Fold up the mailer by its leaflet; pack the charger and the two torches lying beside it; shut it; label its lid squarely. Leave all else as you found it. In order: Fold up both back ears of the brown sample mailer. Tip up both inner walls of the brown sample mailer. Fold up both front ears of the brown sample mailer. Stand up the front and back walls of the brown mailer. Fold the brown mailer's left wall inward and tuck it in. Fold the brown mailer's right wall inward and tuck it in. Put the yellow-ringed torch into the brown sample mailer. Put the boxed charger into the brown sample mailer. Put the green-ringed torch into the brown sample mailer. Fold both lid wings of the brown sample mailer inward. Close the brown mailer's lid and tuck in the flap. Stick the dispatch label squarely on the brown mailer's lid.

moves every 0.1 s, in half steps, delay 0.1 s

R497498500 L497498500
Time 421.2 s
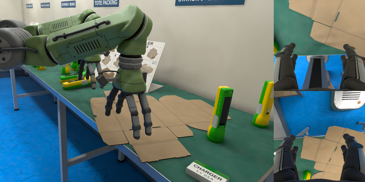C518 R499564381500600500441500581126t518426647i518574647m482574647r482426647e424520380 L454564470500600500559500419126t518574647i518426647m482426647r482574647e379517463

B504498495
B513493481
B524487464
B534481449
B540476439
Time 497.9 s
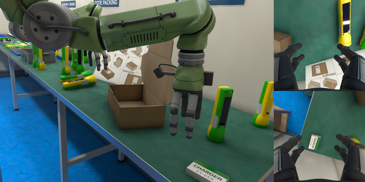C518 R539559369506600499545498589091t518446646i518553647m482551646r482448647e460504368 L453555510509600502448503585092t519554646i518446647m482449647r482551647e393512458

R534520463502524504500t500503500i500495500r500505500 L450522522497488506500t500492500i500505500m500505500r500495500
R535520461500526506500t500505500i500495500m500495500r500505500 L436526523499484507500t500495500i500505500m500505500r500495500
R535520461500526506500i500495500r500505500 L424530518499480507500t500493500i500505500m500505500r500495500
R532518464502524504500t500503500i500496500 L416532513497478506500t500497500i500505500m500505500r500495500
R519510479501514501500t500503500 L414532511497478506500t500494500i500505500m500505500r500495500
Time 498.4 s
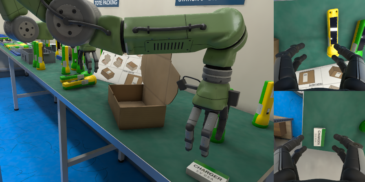C518 R549565359500600500565500576078t518452646i518546647m482545646r482455647e473500364 L437562516504600501436502577075t519545646i518453647m482456646r482544647e390513453

R505502491500504500500t500504500 L420530508499480507500t500498500i500505500
Rt500502500i500495500m500494500r500506500 L448520504500486506500i500501500m500502500r500498500
Rt500507500i500488499m500488499r500512499 Lt500494499i500509499m500509499r500491499
R497498503t500501500i500501500m500501500r500499500 L497500503t500498500i500502500m500501500r500499500
Ri500504500 Lt500496500i500506500m500504500r500496500
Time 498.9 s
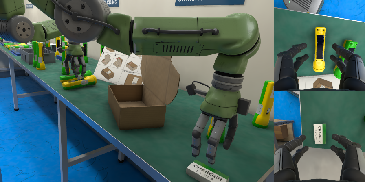C518 R551566357500600500568500573064t518458646i518537646m482537646r482463646e474499363 L424567517501600500427500569062t519539646i518461646m482464646r482537646e389513449

Lt500501501i500499501m500496501r500504501
Li500499500m500497500r500503500
Rr500499500 Lt500502500m500497500
hold
Li500499500
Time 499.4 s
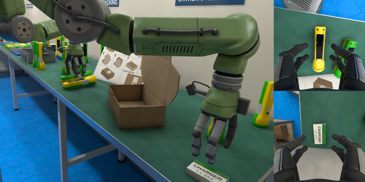C518 R551566357500600500568500573071t518456646i518543646m482544646r482456647e474499363 L424567517500600500427500569063t519540646i518461647m482461647r482540646e389513449

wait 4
R497496500
hold
hold
hold
L497516500t500498500i500502500m500502500r500498500
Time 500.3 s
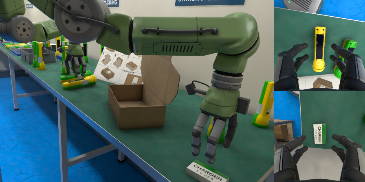C518 R551566357500600500568500573071t518456646i518543646m482544646r482456647e474499363 L424567517500600500427500569063t519540646i518461647m482461647r482540646e389513449

L496532499499502501500t500494499i500509499m500509499r500491499
L494542500t500496500i500504500m500504500r500496500
L497544500t500494499i500509499m500509499r500491499
L497546500t500499501i500500501m500500501r500500501
L496544499
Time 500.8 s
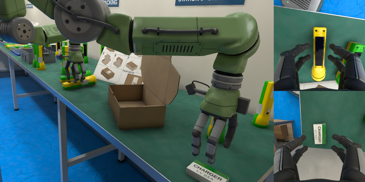C518 R551566357500600500568500573071t518456646i518543646m482544646r482456647e474499363 L423578517499600499428500569049t519533646i518468646m482468646r482532646e390514449

L497528500
hold
L499500499
Lt500497500i500504500m500503500r500497500
Lt500495500i500506500m500506500r500494500
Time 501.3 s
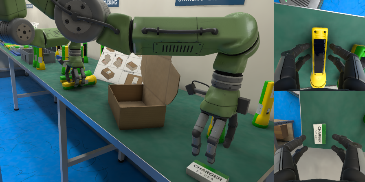C518 R551566357500600500568500573071t518456646i518543646m482544646r482456647e474499363 L423582517499600500428500569051t519534647i518467647m482467647r482534647e389515449

Lt500494500
Lt500494500i500506500m500506500r500494500
Lt500494500i500506500m500506500r500494500
Lt500494500i500506500m500506500r500494500
Lt500497500i500503500m500501500r500498500
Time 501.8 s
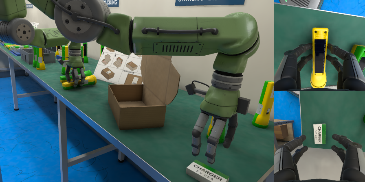C518 R551566357500600500568500573071t518456646i518543646m482544646r482456647e474499363 L423582517499600500428500569035t519525647i518474648m482474648r482526647e389515449

Lt500492497i500512496m500512496r500488496
Lt500484494i500524491m500524491r500477491
Lt500479491i500532486m500532486r500469487
hold
Lm500530487r500471488
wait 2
L501460501
L510424504500504500500
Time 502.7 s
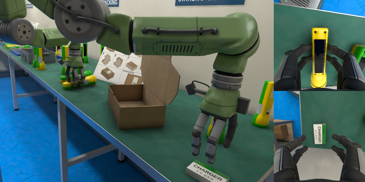C518 R551566357500600500568500573071t518456646i518543646m482544646r482456647e474499363 L423579517499600499428500569032t519523646i518476647m482476646r482524646e389514449

L538420515499518499500
L566434522499534499500
L588446531500544500500
L598456532500548500500
L599460525500552497500
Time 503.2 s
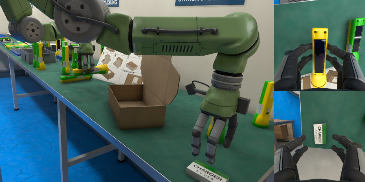C518 R551566357500600500568500573071t518456646i518543646m482544646r482456647e474499363 L442562523499600499453500588032t519523646i518476647m482476646r482524646e397513463

L592462505500554497500
L576466464500562497500
L561472420500572497500
L551476395500576497500
L550478388499576499500
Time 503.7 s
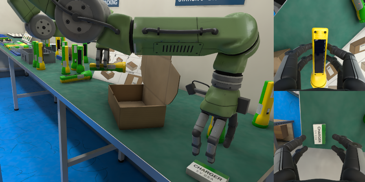C518 R551566357500600500568500573071t518456646i518543646m482544646r482456647e474499363 L463555511499600500512500599032t519523646i518476647m482476646r482524646e402510466

L551480390499578499500
L554484393498576496500
L559490397501564493500
L563496403504552490500
L568500407506546487500
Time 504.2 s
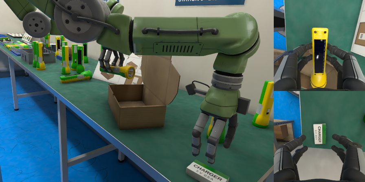C518 R551566357500600500568500573071t518456646i518543646m482544646r482456647e474499363 L479551482503600502569497572032t519523646i518476647m482476646r482524646e404508463

L568504410508544485500
L571504410506542484500
L572504411506542484500
L572504414506542484500
L567504420506538484500
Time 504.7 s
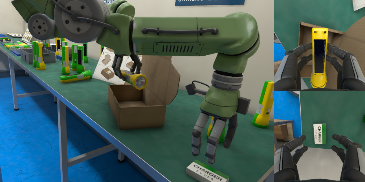C518 R551566357500600500568500573071t518456646i518543646m482544646r482456647e474499363 L499553458516598507591483538031t519523646i518476647m482476646r482524646e414509460

L541500448502524489500
hold
hold
hold
hold
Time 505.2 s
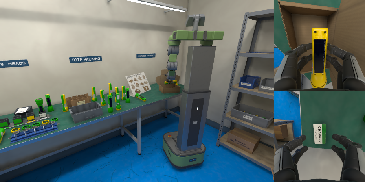C518 R719640768500600500434500575071t518456646i518543646m482544646r482456647e705573692 L621627731496598522482478596031t519523646i518476647m482476646r482524646e605583644

hold
L496498499
hold
hold
hold
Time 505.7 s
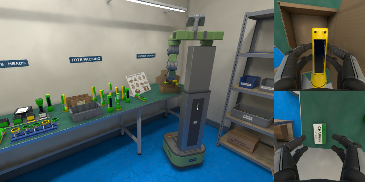C518 R719640768500600500434500575071t518456646i518543646m482544646r482456647e705573692 L620627731496598522481478596031t519523646i518476647m482476646r482524646e605584644

L496534505510500503500
L496568512519500504500
L496580515522500504500
R498498499 L496574515520500503500
L497564510513500502500
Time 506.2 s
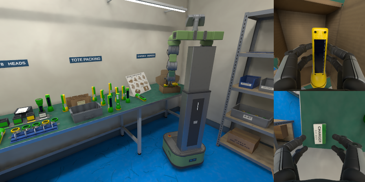C518 R719640768500600500434500575071t518456646i518543646m482544646r482456647e705573692 L619643735493594535482465592031t519523646i518476647m482476646r482524646e604588639

L498552506
L498546503
L496542502
L498524499
hold
